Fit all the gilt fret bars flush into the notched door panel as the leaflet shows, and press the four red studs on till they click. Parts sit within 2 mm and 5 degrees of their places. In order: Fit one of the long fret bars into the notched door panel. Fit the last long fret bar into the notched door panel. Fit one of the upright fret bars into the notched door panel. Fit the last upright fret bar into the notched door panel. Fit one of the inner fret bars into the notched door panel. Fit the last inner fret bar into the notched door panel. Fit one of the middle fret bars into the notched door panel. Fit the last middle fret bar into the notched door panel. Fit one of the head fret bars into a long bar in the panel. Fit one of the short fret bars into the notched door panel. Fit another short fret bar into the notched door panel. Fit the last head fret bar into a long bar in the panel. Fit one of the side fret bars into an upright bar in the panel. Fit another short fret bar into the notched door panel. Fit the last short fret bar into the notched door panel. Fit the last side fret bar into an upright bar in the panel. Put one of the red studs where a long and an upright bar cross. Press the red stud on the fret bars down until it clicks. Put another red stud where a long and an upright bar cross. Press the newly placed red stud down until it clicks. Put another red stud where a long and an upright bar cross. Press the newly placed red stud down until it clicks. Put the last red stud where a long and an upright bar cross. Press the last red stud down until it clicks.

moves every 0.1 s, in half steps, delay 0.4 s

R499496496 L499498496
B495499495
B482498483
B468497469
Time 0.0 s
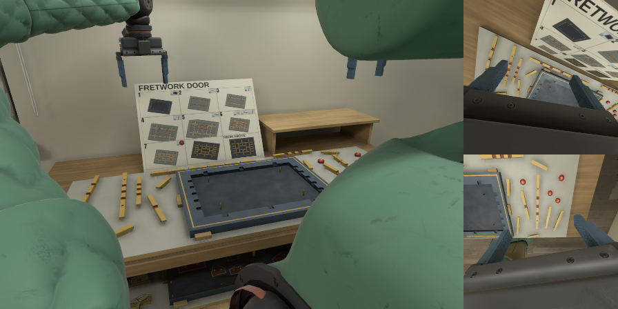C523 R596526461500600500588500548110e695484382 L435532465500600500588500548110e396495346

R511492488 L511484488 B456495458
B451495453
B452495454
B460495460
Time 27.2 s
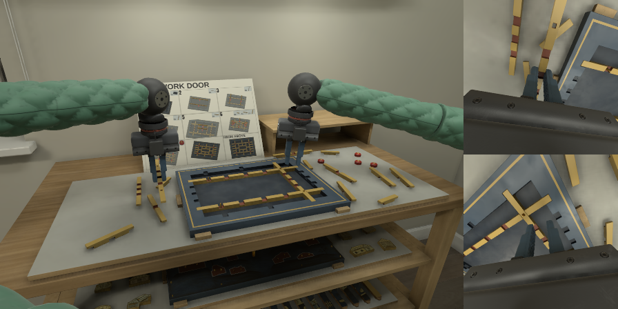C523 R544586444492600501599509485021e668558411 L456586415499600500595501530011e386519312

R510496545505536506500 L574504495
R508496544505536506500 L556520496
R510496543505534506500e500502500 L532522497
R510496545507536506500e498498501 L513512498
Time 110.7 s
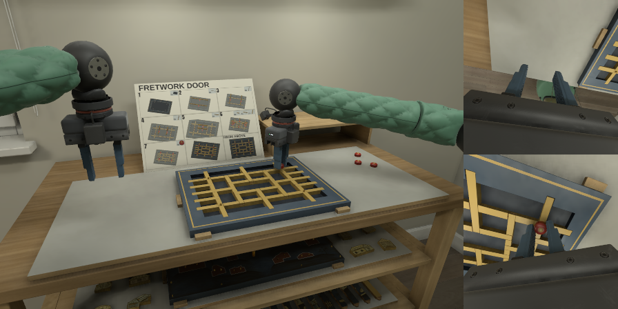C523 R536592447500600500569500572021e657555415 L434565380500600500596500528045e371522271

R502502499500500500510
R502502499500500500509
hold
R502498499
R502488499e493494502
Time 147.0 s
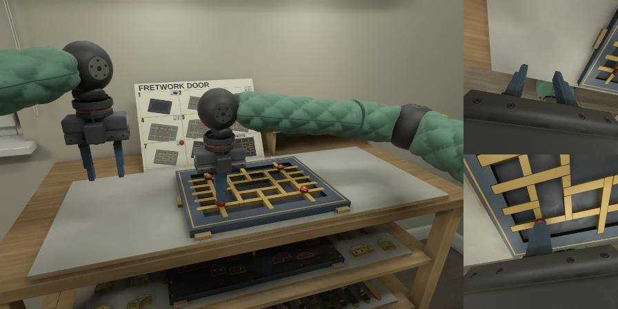C523 R492589396500600500596500528000e615551421 L435565380500600500596500528045e371522272

R502512499
R502514499
R502516499
R502518499
R502518499
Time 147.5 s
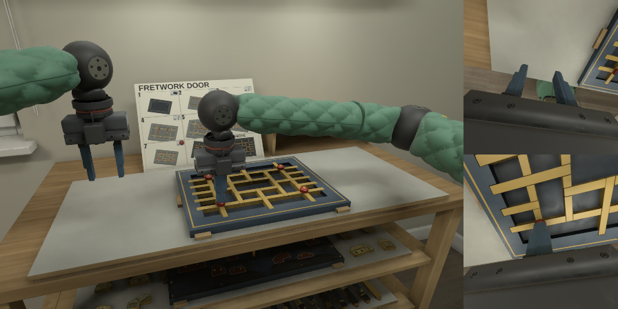C523 R492590396500600500596500528000e615552421 L435565380500600500596500528045e371522272

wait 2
R502484499
R506456500500500500540
R527452506500500500540
R553466511500500500540
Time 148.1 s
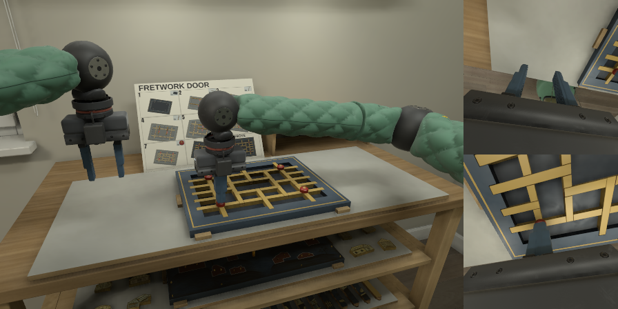C523 R492590396500600500596500528000e615552421 L435565380500600500596500528045e371522272

R576478518500500500522e570494498
R591480525e587494494 Le502502509
R598478529
R598476527
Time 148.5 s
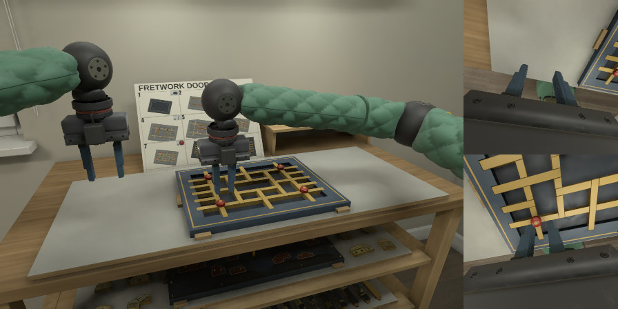C523 R498583398500600500596500528041e620549421 L434565380500600500596500528045e371522272

R600482528500500500500
R598478529
R596478526
R596478526e587498474
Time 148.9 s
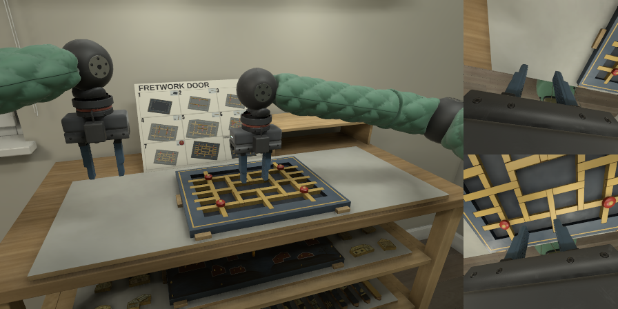C523 R516579403500600500596500528045e636547420 L435565380500600500596500528045e371522272

R598478527e586494469
R598478527
R598480527
R598478529
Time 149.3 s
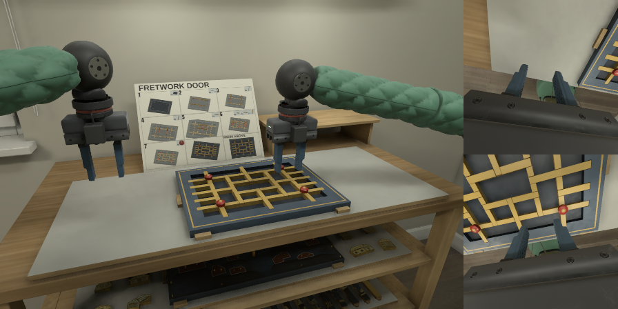C523 R537575410499600500596500528045e657547415 L435565380500600500596500528045e371522272

R596480528
R596478526
R595478526e572496454
R583482522
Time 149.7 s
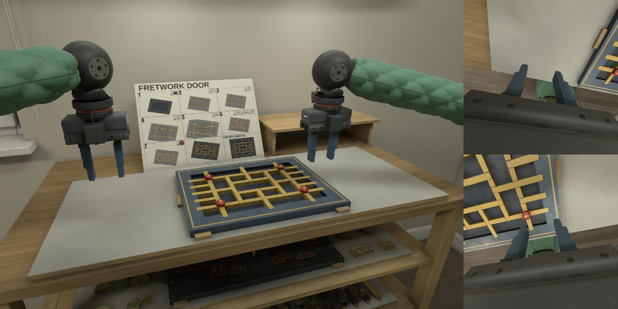C523 R561570417499600500596500528045e683546404 L435565380500600500596500528045e371522272

R564486517
R546490514
R523494507
hold
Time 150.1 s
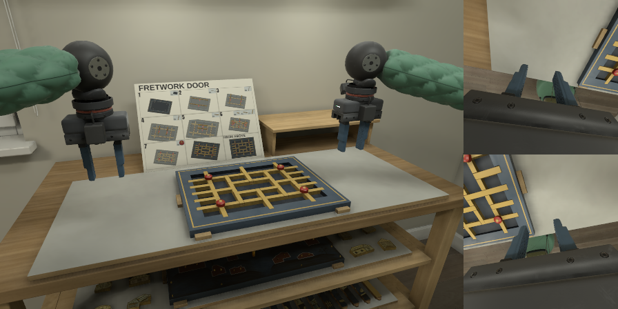C523 R579567422499600500596501528045e696546396 L435565380500600500596500528045e371522272

hold
hold
hold
hold
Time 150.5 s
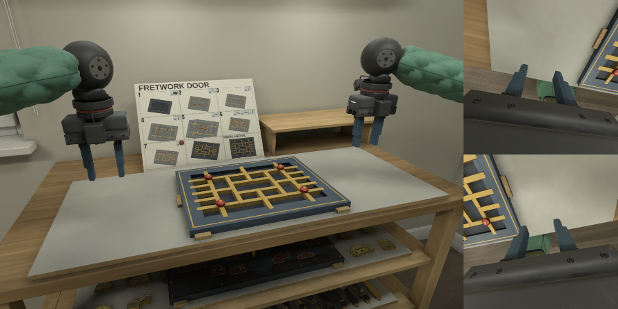C523 R587565425500600500596500528045e703546391 L435565380500600500596500528045e371522272

R499498496
hold
R501498498
hold
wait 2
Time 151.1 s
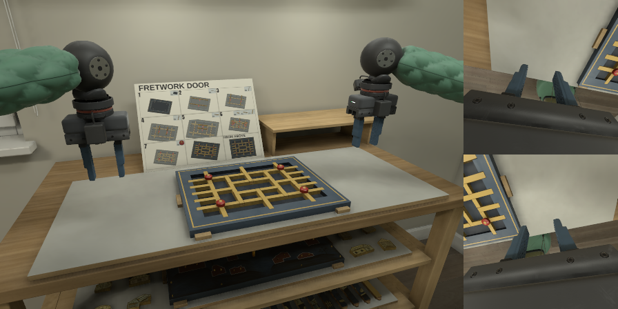C523 R587565424500600500596500528045e703546391 L435565380500600500596500528045e371522272

hold
hold
hold
hold
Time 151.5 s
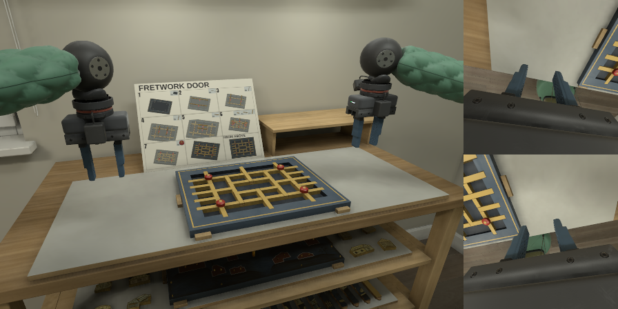C523 R586565424500600500596500528045e703546391 L435565380500600500596500528045e371522272

hold
hold
hold
hold
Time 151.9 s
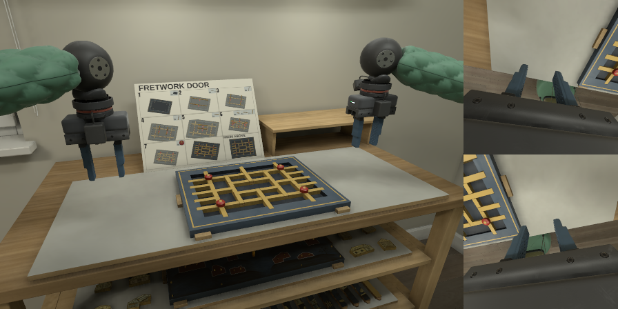C523 R586565424500600500596500528045e703546391 L435565380500600500596500528045e371522272

done
